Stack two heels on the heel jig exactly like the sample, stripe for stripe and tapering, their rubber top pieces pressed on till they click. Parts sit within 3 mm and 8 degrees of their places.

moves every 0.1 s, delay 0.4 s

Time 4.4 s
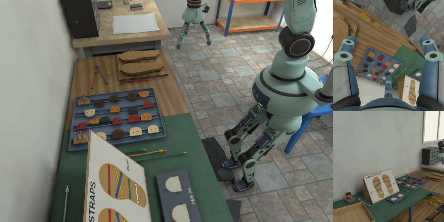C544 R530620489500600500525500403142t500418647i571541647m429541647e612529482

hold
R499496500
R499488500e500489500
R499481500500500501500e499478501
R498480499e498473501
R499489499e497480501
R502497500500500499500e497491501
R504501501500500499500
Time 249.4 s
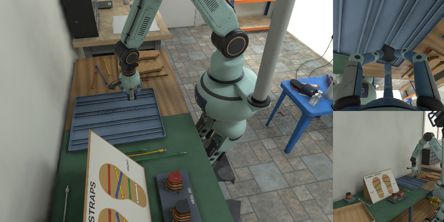C544 R462661449495598521478478595028t500479645i520511646m480510646e515532452

R523500451498478495500t500516493i479488488m522489488
R523500450497477495500
R524500451496478495500
R524501451497478495500
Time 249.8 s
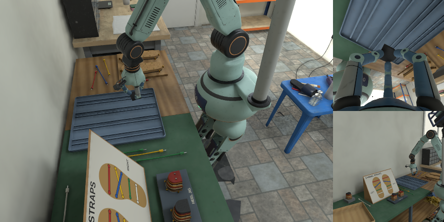C544 R470656433496598519455482587028t500479645i520511646m480510646e523528448

R523501451497478496500
R523501450496477496500
R523501451496477496500
R523500451496478497500
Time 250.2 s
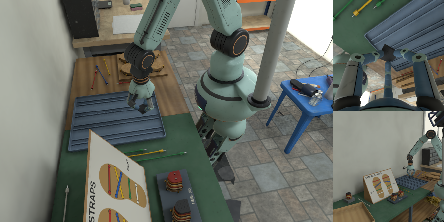C544 R480656412497599514428488568028t500479646i520511646m480510646e526528440

R523500450496478497500
R524501450497477497500
R523501452497477498500
R523501452496478498500
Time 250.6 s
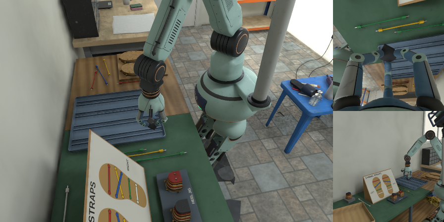C544 R491656391498600509409495540028t500479646i520511646m480510646e530530432

R523501452496478498500
R521502455496479498500
R517506463497483499500
R513510472497488499500
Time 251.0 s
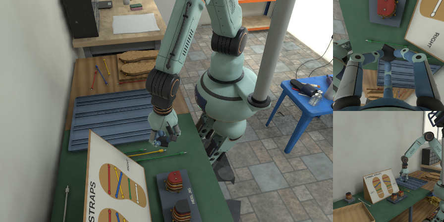C544 R501656369499600505400499507028t500479646i520511646m480510646e533534422

R507512485498494500500
R502511495499497500500t500510495i485492492m515493492
R500507499
R500502500i486492493
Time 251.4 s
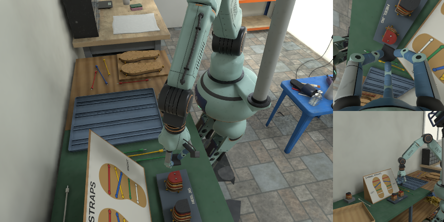C544 R509659352500600500402500481028t500479646i520511646m480510646e535539414

hold
hold
hold
R499510500
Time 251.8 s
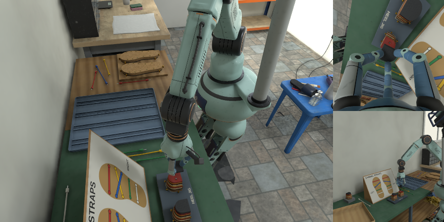C544 R510662352500600500402500479028t500479645i520511646m480510646e534541412

R498520500500501500500
R498527500
R499528499
R500521500
R500511500
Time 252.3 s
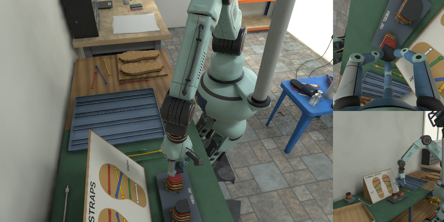C544 R509666352500600500402500480028t500479645i520511646m480510646e533543410

R500505500
R500503500
R500504500
R500506500
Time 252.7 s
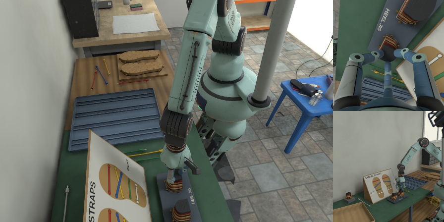C544 R509675351500600500402500480028t500479645i520511646m480510646e531547406

R500508500t500511495i484491492m516492492
R500510500t500513494i482490490m519491490
R500512500t500515493i480489489m521490489
R500512500t500516493i479488488m522489488
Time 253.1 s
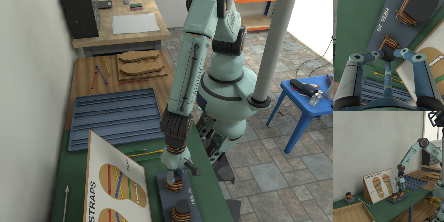C544 R509676351500600500402500480029t500479645i520511646m480510645e531548405

R500513500
hold
hold
hold
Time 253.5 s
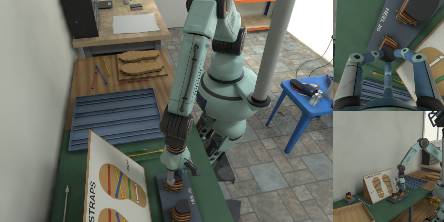C544 R509676351500600499402500480029t500478645i520511645m480510645e531548405

hold
R500510500
R500506500
R500502500
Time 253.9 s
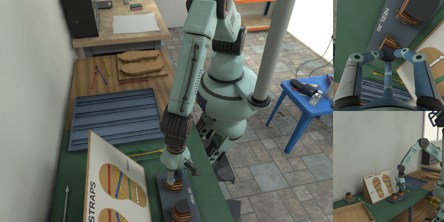C544 R509676351500600500402500480029t500478645i520511645m480510645e531549405

R500499500
R500497500
R500495500
Rt500511495i485492492m515492492
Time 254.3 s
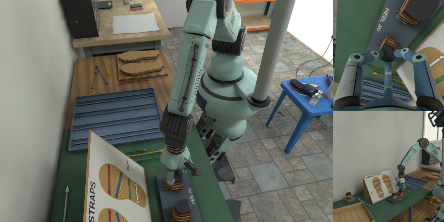C544 R509676351500600500402500480029t500478645i520511646m480511645e531548405

Ri485492493m515492493
R500499500
hold
hold
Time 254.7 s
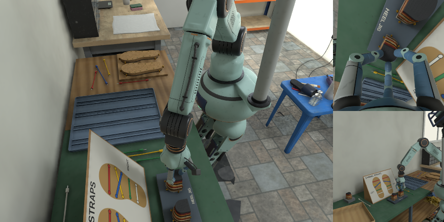C544 R509675351500600500402500480029t500478645i520511646m480511645e531547406

hold
R500502500
R500504500m515492493
Rt500506497i490494495m510495495
Rt500497500i500500499m500501499
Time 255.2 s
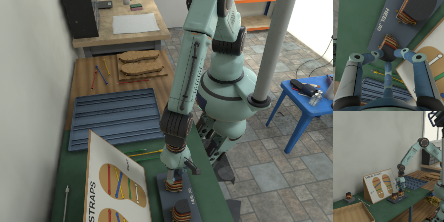C544 R509675351500600500402500480029t500478645i520512646m480511646e531547406

Rt500491501i506503501m494504501
Rt500491501i507505501m492505501
hold
Rm497502501
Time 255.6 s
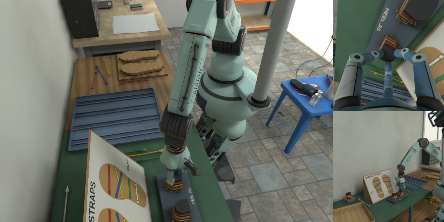C544 R509676351500600500402500480029t500478645i520511646m480510645e531548406

Ri501500500m499501500
hold
hold
R500494500
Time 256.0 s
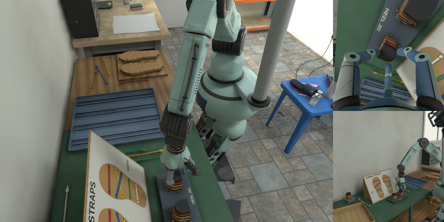C544 R509676351500600500402500480046t500469646i527516646m473515647e531548406

R501486501
R502476503
R503467506t500494500i506503500m494503500
R508462516t500485500i513508500m487507500
R513462525i512507500
R515467528t500492500
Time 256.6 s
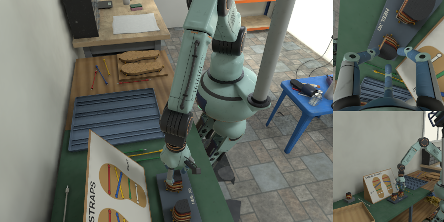C544 R509670352500600500402500480046t500469646i527515646m473516646e532544408

R513474526m497502500
R510482519
R506489512
R503495506
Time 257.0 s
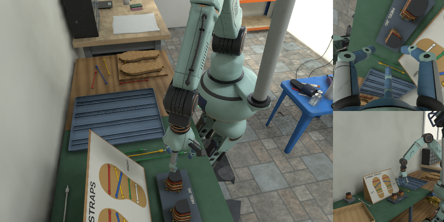C544 R514654361500600499402500480074t500455646i539522647m461522646e538532421

hold
hold
hold
hold
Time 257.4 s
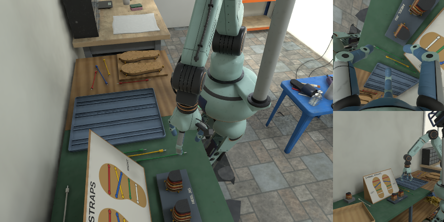C544 R517648367500600500402500480075t500454646i540523646m460523647e542527428

hold
hold
hold
hold
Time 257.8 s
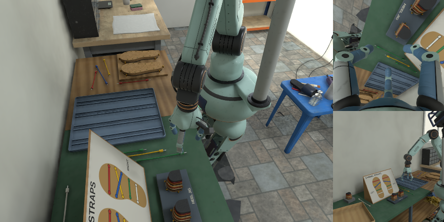C544 R517648367500600500402500480075t500454646i540523646m460523647e541527428

hold
hold
hold
hold
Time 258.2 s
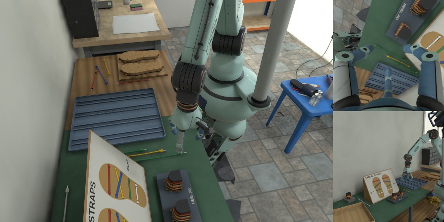C544 R517648367500600500402500480075t500454646i540523646m460523647e541527428

done
